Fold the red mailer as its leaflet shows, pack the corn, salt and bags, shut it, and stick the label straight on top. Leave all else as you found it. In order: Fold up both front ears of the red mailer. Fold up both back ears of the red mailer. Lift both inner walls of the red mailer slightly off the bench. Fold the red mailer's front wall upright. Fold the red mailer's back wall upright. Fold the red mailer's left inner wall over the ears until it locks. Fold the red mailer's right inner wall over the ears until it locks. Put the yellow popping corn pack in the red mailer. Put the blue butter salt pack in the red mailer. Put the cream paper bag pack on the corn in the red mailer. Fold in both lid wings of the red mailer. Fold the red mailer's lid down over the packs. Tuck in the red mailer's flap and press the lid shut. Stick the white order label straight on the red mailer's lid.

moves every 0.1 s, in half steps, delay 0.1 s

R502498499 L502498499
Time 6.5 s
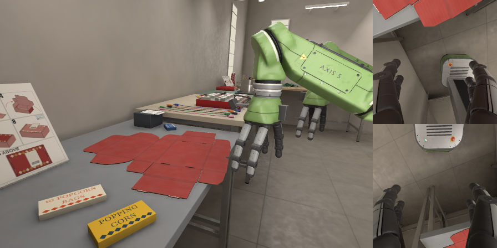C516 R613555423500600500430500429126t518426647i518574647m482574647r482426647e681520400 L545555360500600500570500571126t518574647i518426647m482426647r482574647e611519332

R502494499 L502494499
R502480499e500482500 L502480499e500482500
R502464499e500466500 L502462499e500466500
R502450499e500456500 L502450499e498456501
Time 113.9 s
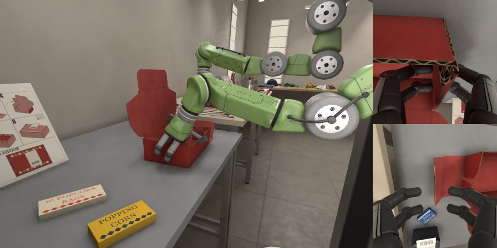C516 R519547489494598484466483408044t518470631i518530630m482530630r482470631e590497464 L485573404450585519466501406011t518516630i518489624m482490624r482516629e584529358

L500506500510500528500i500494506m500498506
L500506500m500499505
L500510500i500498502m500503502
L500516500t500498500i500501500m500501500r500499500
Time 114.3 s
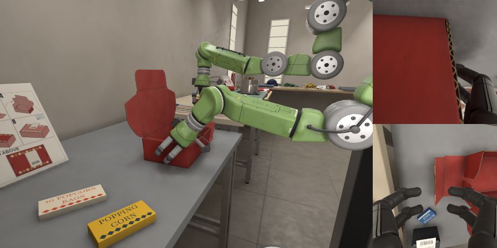C516 R519547489494598484466483408044t518470631i518530630m482530630r482470631e590497464 L484573404440577522466501406016t518516631i518483630m482487630r482517630e590531355

L502520499t500496498i500504498m500503498r500495498
L501526497t500494498i500506497m500504497r500494497
L501530497
R499500498 L503534497
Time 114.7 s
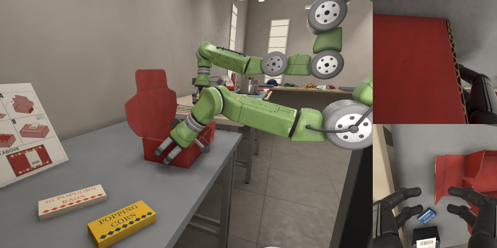C516 R519547489494598484466483408044t518470631i518530630m482530630r482470631e590497464 L484574404441578521466500406011t518514630i518487629m482489629r482514629e589531355

L504534498
Li500502500m500503499r500496499
Lt500497499
hold
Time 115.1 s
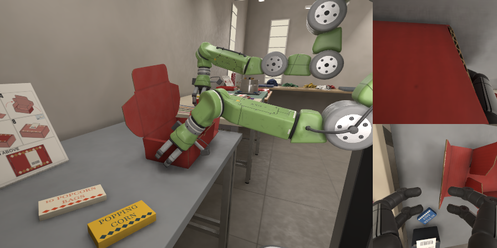C516 R519547489494598484466483408044t518470631i518530630m482530630r482470631e590497464 L484576404441578521466500406007t518512630i518490627m482490628r482513628e589531355

Lm500503499
hold
L502516499503504503500t500498499
L502502505503512503500t500499500i500500501m500501500r500499500
L502488510502520504500t500501500i500499500m500499500r500501500
L500482511502516504500t500501500i500498500m500498500
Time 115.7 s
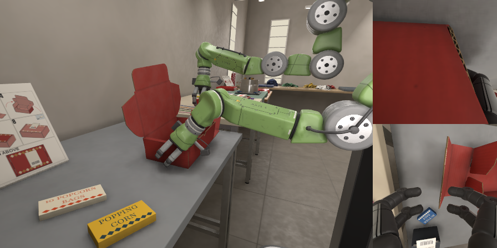C516 R519547489494598484466483408044t518470631i518530630m482530630r482470631e590497464 L484576404442578523463500407007t518513630i518490627m482490629r482513629e589531355

L501482506t500502499i500498499m500498499r500502499
L505488502t500501499i500497500m500498499r500503500
L505492502501500497500t500504499i500494501m500495500r500506501
L503496501495500483500t500507500i500491502m500491500r500508501
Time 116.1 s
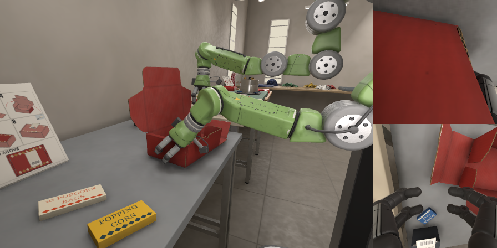C516 R519547489494598484466483408044t518470631i518530630m482530630r482470631e590497464 L485573406443577527457500410015t518518631i518487627m482485629r482515629e589531355

L500500500485500467500t500507500i500489503m500490501r500506501
L502504499479500459500i500490503m500493501r500504501
L503504501479500459500i500493502m500498501
L505502498478500460500t500499500m500501501
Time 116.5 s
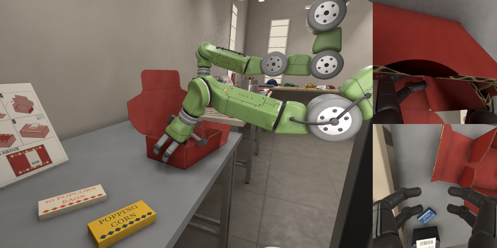C516 R519547489494598484466483408044t518470631i518530630m482530630r482470631e590497464 L485574406462591518457500410035t518526631i518475630m482476630r482522630e576526362

L507502497474500461500t500498499i500500501
L507502497472500462500t501497499i500504500
L505502498473498464500i500501499
L504510498480498476500t500495499i500504498m500505499r500496499
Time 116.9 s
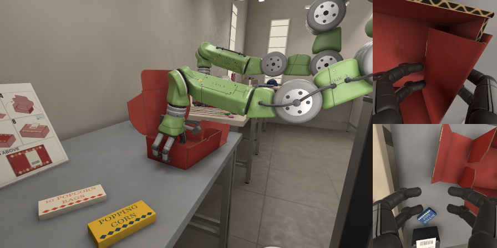C516 R519547489494598484466483408044t518470631i518530630m482530630r482470631e590497464 L487575406486599503457497410036t518525631i518474631m482476631r482523630e564519368

L503518497491500489500t500493498i500506497m500508497r500493498
L503520497t500493497i500508496m500510495r500491496
L505520498i500506498m500508497
L507524497t500497499i500501500m500505499r500497499
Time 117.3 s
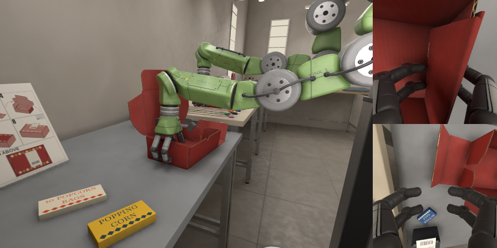C516 R519547489494598484466483408044t518470631i518530630m482530630r482470631e590497464 L487577405497600494456494410026t519522630i518480628m482478629r482519629e557515373

L509530496t500500501i500497502m500502501r500500501
L509532496i500497501m500500501r500501502
L508530494t500501501i500497501m500499502r500502502
L508528494i500495502m500498503
